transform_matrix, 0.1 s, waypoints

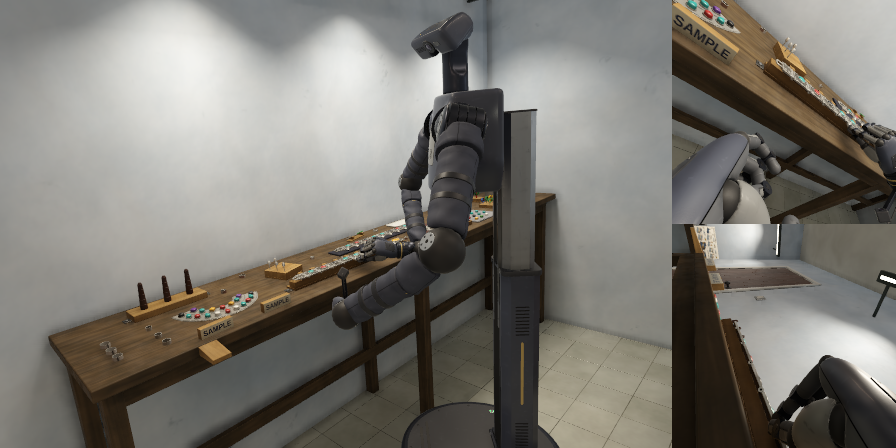R 377 -209 39, 90 -24 -36, 43 61 66, 0, tips 16 40 125, 17 50 125, 7 44 67, -10 42 59, -21 41 54. L 355 122 13, -53 -81 -24, -85 49 22, 28, tips 16 -17 107, 17 -77 108, 6 -44 74, -10 -40 66, -21 -39 60. Base. Camera 229 1329 521, 14 -97 -22, -99 -13 -9
right matrix: -0.060 0.433 0.899 0.377 0.755 0.609 -0.243 -0.209 -0.653 0.664 -0.364 0.039; gripper: 0.000; thumb: 0.016 0.040 0.125; index: 0.017 0.050 0.125; middle: 0.007 0.044 0.067; ring: -0.010 0.042 0.059; little: -0.021 0.041 0.054
left matrix: 0.059 -0.847 -0.528 0.355 -0.317 0.486 -0.815 0.122 0.947 0.215 -0.240 0.013; gripper: 0.028; thumb: 0.016 -0.017 0.107; index: 0.017 -0.077 0.108; middle: 0.006 -0.044 0.074; ring: -0.010 -0.040 0.066; little: -0.021 -0.039 0.060
base: 0.000 0.000 0.000

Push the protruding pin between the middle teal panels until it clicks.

right matrix: -0.048 0.435 0.899 0.379 0.752 0.608 -0.254 -0.211 -0.657 0.664 -0.356 0.039; thumb: 0.015 0.051 0.122; index: 0.018 0.041 0.122; ring: -0.010 0.042 0.060; little: -0.021 0.041 0.053
left matrix: 0.061 -0.847 -0.529 0.356 -0.318 0.486 -0.814 0.121 0.946 0.218 -0.240 0.012; gripper: 0.029; thumb: 0.016 -0.017 0.106
